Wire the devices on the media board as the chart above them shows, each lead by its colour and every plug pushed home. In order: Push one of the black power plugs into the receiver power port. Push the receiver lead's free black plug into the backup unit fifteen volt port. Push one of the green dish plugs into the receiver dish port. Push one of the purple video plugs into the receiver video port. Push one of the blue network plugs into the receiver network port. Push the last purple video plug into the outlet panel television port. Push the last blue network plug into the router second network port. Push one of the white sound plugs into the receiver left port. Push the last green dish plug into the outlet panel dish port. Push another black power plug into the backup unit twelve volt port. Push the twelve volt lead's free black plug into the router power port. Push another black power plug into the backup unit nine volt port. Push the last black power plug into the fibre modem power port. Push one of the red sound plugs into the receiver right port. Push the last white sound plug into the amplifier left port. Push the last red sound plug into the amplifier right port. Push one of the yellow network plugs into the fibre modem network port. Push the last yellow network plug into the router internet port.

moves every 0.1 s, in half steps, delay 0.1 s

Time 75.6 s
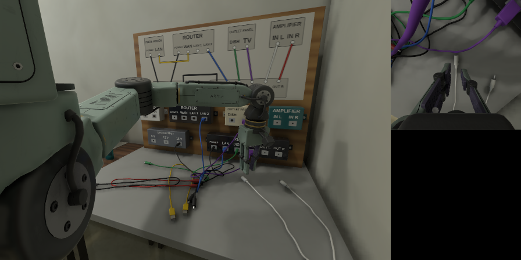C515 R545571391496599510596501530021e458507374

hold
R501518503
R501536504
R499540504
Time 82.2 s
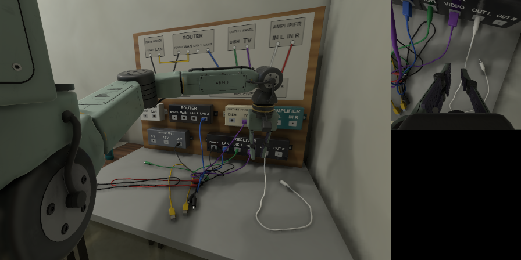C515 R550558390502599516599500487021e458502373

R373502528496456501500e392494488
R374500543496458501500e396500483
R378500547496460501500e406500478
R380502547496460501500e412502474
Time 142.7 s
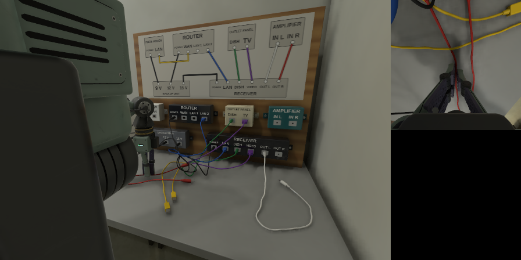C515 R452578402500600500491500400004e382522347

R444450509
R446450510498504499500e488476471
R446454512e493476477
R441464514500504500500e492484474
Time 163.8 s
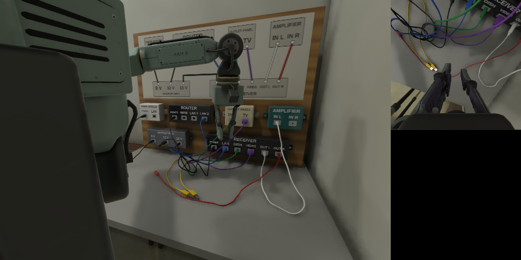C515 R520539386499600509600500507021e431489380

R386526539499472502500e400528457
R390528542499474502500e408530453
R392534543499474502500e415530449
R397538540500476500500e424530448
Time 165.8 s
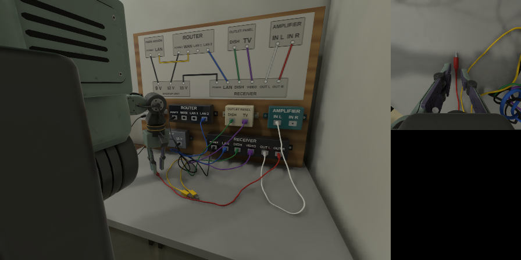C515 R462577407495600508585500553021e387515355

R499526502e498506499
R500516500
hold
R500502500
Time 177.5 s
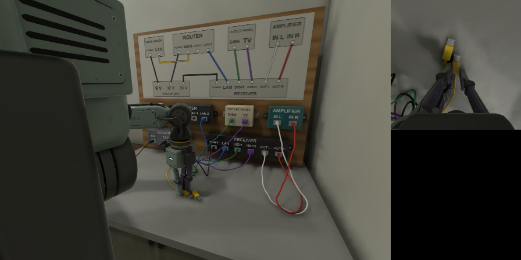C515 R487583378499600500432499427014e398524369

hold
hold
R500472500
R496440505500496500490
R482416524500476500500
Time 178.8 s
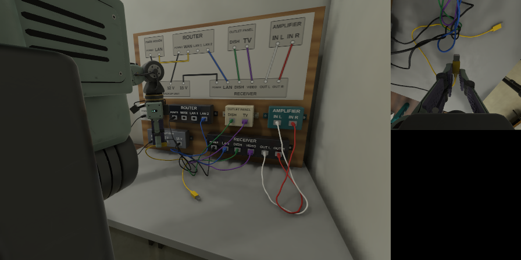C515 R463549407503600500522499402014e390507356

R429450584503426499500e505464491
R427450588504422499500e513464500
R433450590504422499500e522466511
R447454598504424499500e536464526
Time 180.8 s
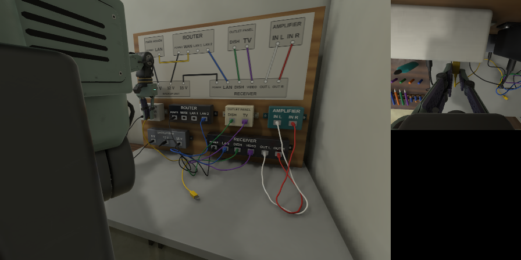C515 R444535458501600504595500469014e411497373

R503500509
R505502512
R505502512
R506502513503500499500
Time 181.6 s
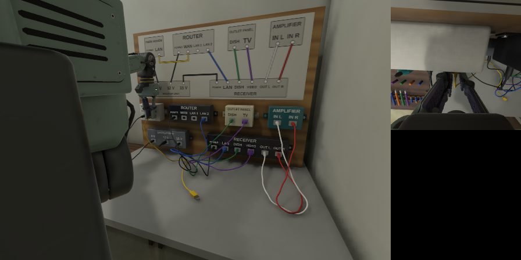C515 R445535460501600503595500469014e415497376

hold
hold
R502500507503500499500
R500500500500500500510
hold
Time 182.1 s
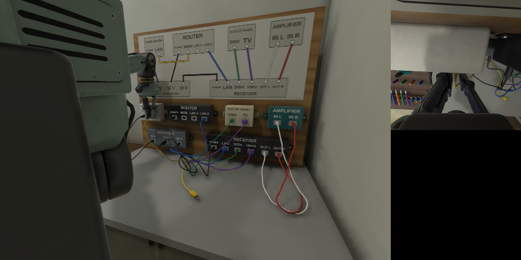C515 R445535461501600503595500469014e416497377

R501500498
hold
R497498497
R492480479
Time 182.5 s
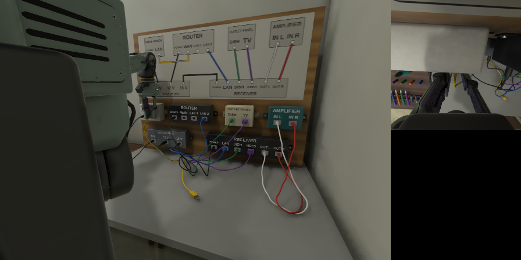C515 R445535460501600503595500469024e416497376

R484460453500504500500e465474466
R475458421500522500500e438472440
R473470395501542498500e416484422
R478496381501558498500e409506416
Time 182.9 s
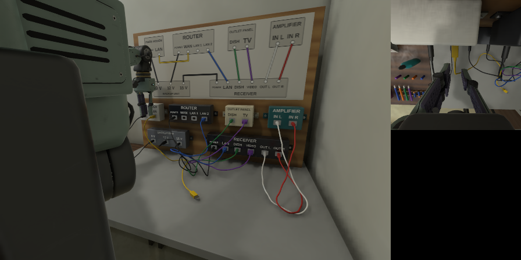C515 R442529450501600503593501462024e408493369

R485518377501572498500e415524418
R502532379499582497500e427538428
R524538382499588497500e445528436
R552544397499586497500e467518458
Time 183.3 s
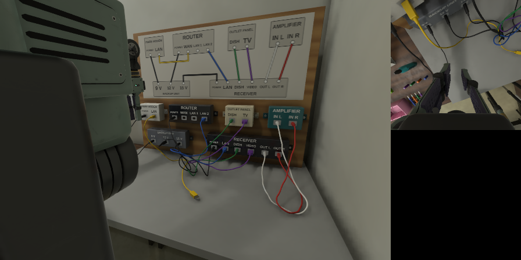C515 R440531424503600504562501422024e389497350

R576552409497584497500e485526489
R589552426497580497500e500538521
R598554431497580497500e512544542
R601554434497580497500e523542554
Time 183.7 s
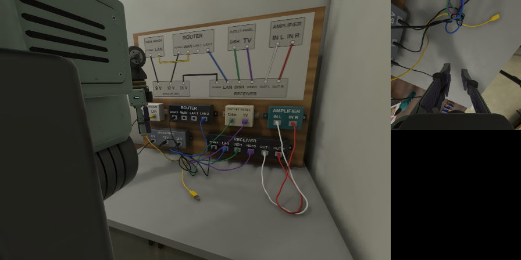C515 R455541404506600502505501400024e385503346

R601554434497578497500e530538558
R598552437497576497500e538534563
R598554437497576497500e547534568
R596560437497572497500e557540571
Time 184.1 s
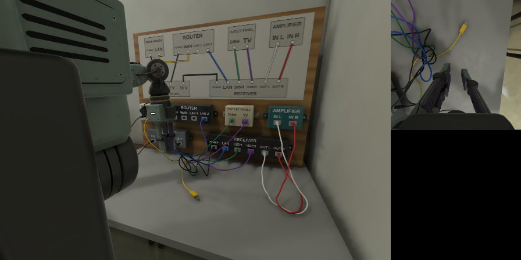C515 R476553391507600496449500414024e391510358

R584564443497562497500e557538563
R554564463499540497500
R523558482500516500500
R504534495500504500500
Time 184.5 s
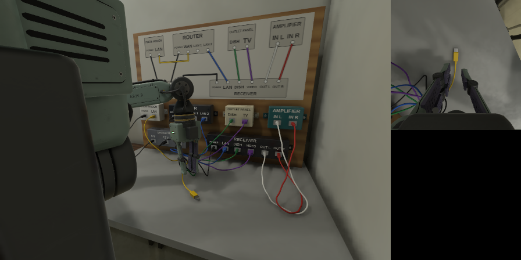C515 R494566379505600492417500445024e402518372

hold
hold
hold
R501520498
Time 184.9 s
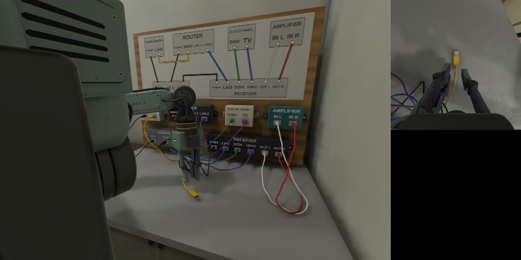C515 R494571379505600492416500446024e402521372

R502540494503498499500
R502546494
R501538496e500514500
R503532497e504506501
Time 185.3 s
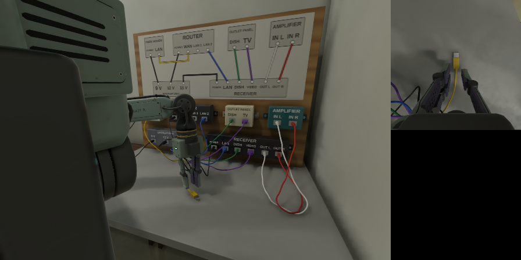C515 R495577378505600493416500446024e402524372

R501526496e502508501
R501516498
hold
hold
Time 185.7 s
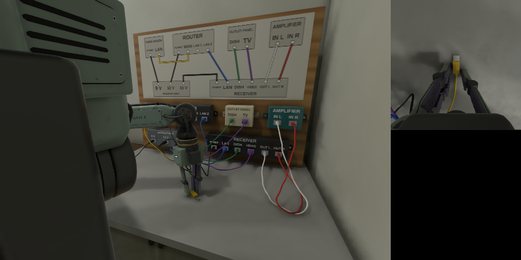C515 R495583377505600493416501446024e402526372

hold
R500502500499500502487
hold
hold
hold
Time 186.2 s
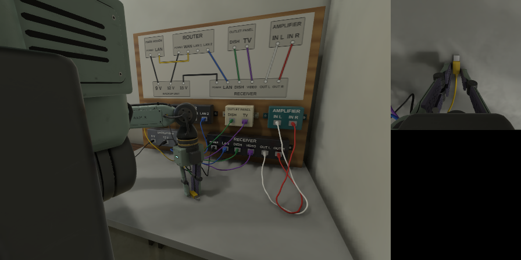C515 R495583377505600493416500446019e402526372

hold
hold
hold
hold
R500474500
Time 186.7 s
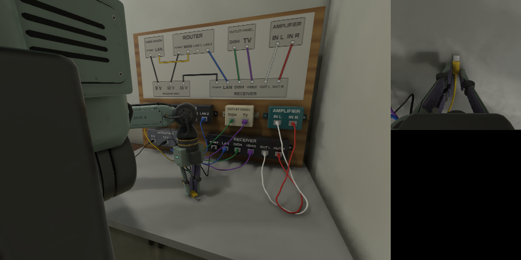C515 R495583377505600493416500446014e402526372

R499444504500494500490
R494418517500472500500
R486408531498446499500e487444483
R477412545498428499500e479440474
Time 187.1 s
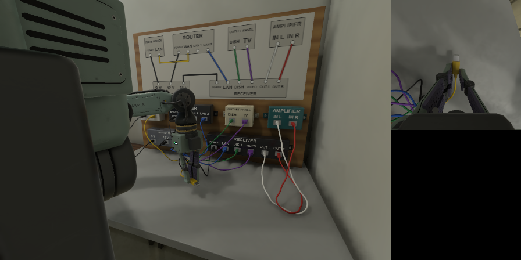C515 R494569380506600494425500434014e402521372

R469426551500420500500e478446470
R465430556500414500500e478444465
R463434557500416500500e481448467
R462434559500414500500e487448468
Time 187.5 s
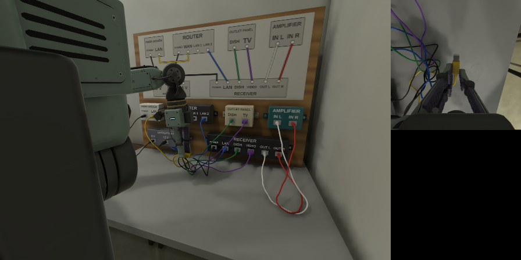C515 R487553391509600498476500403014e397508365

R462436559500414500500e493444470
R465442562500416500500e502442475
R471446569500414500500e512444483
R478454573500416500500e521472507
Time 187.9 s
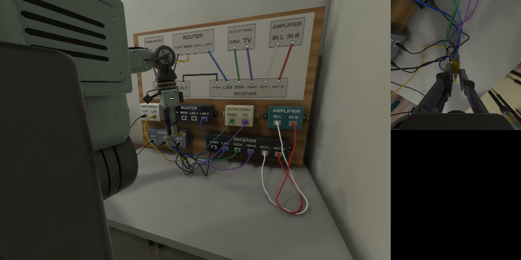C515 R479539404509600503540499408014e396496359

R487460580502414501500e529484522
R496472591502416501500e541476528
R504486598502422501500e551494544
R515506595502446501500e552516555
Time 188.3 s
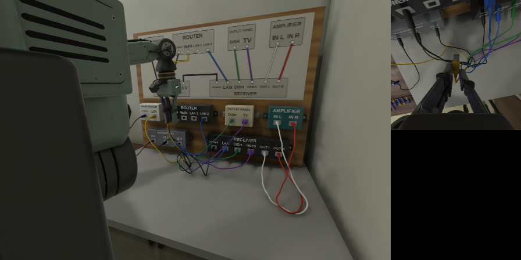C515 R476532423505600507586499450014e402490362

R525524586502474501500e552520553
R523520566502492501500e545512538
R519508546e534508526
R510502522e517502512
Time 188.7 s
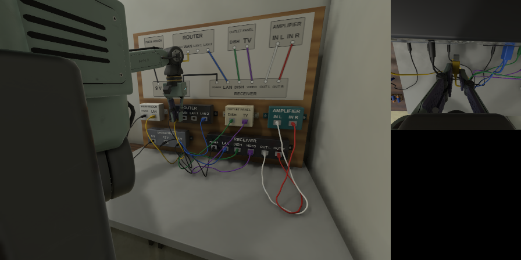C515 R480535439504600508595499468014e413493373

R504502508
hold
hold
hold
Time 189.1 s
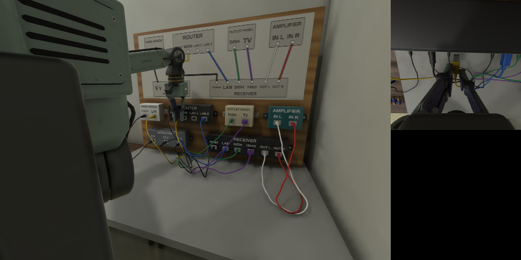C515 R481535441504600509594500467014e416494375

hold
hold
hold
hold
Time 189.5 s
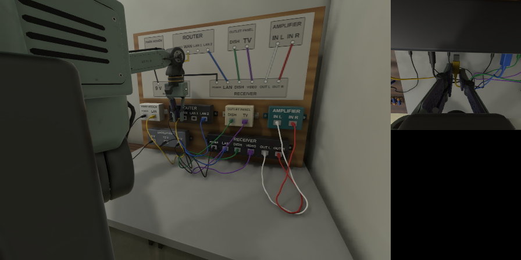C515 R481535441504600509594499467014e416494375

hold
hold
hold
hold
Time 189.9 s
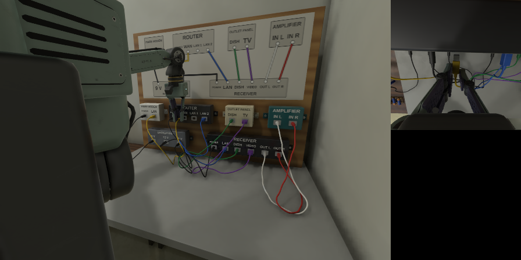C515 R481535441504600509594499467014e416494375

hold
hold
hold
hold
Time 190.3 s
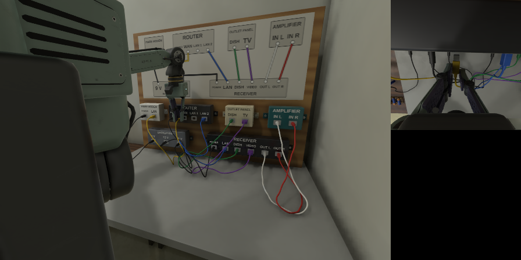C515 R481535441504600509594499467014e416494375

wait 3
R503500503
R506500506
R507500511
R505500510
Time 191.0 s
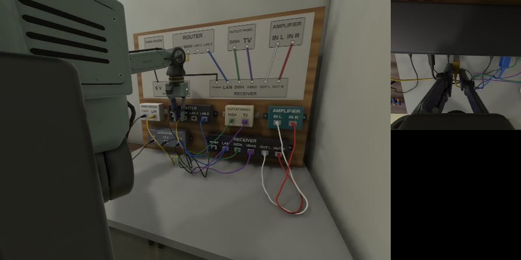C515 R482535442504600509594499467014e416494375

R505500510
R503500509
R505500510502500501500
R505500512
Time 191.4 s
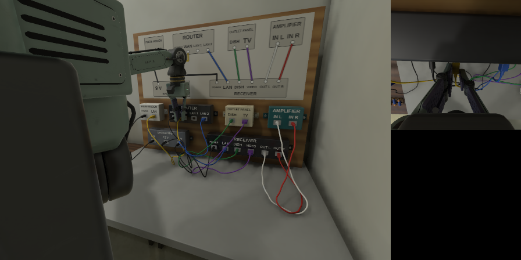C515 R483535444503600508594500467014e418494377

R506500513
R506500514
R507500517
R509500518505500497500
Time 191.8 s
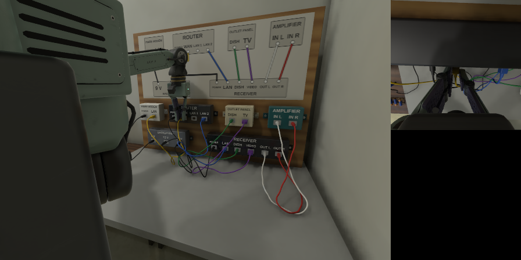C515 R483535445502600508594500467014e420494378

R507500517
hold
hold
R503500505503500499500
R501500498500500500510
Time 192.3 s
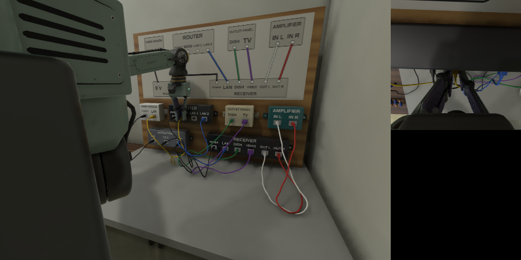C515 R483535446503600508594500467014e421495378

hold
hold
hold
R497496497
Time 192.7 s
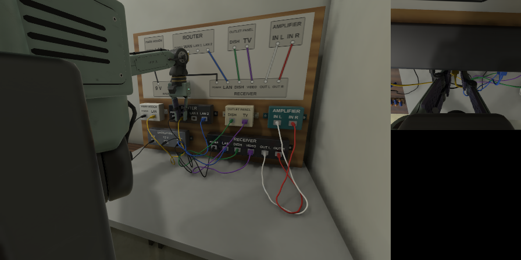C515 R484535446502600508594500467024e421495378

R490480478e484484484
R481464456e471476474
R463458433500502500500e449474456
R444464414497502501506e431480442
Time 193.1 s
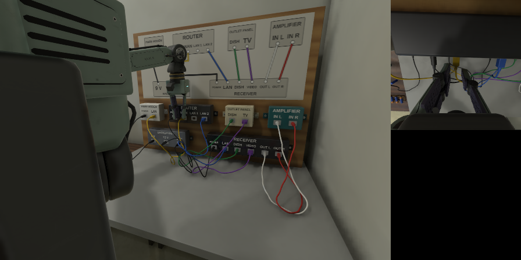C515 R482531441503600508594500467024e417492375

R429484408495502503500e422492435
R423504408493502502509e420504430
R418514408e420514423
R415514405493502502504e423518418
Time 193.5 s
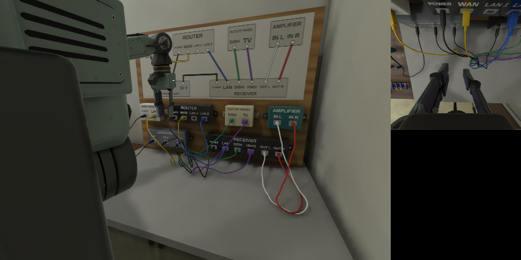C515 R468527422502600507594501466033e401490361

R416514408491502501500e430520416
R418516408491502501504e436522412
R420526411493502502500e441530409
R427534420493500502500e452520407
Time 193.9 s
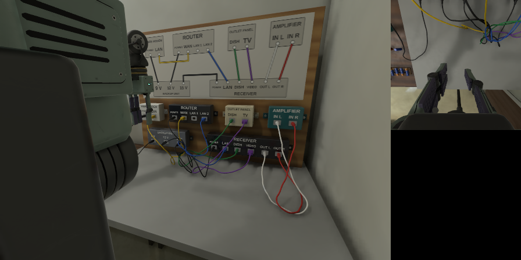C515 R450530402501600503594500465040e386494342

R453546449e473502428
R483550480e488502467
R497534495497502501500
hold
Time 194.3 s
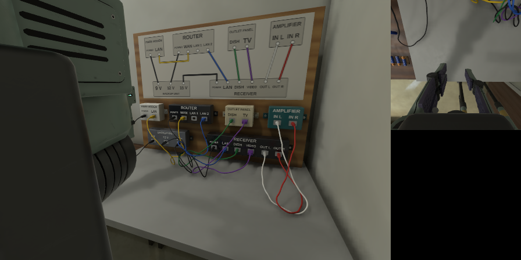C515 R440539390500600501594500465040e379497327

hold
hold
hold
hold
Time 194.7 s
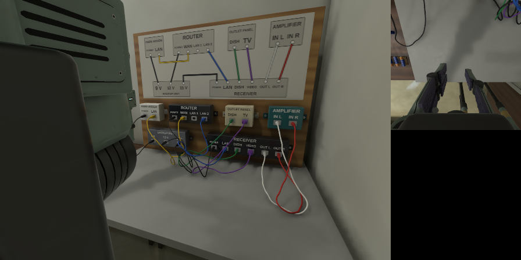C515 R440540390500600500593500464040e379497327

hold
hold
hold
hold
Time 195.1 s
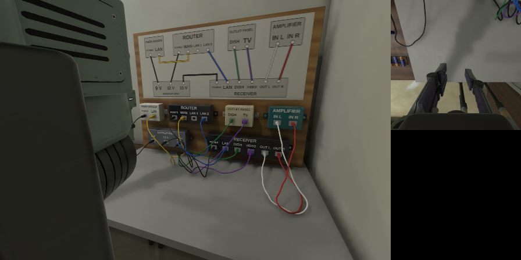C515 R440540390500600500593500464040e379497327

hold
hold
hold
hold
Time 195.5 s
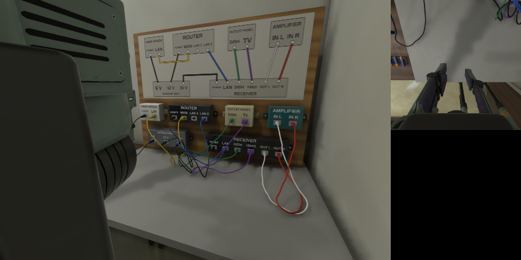C515 R440540390500600500593500464040e379497327

done
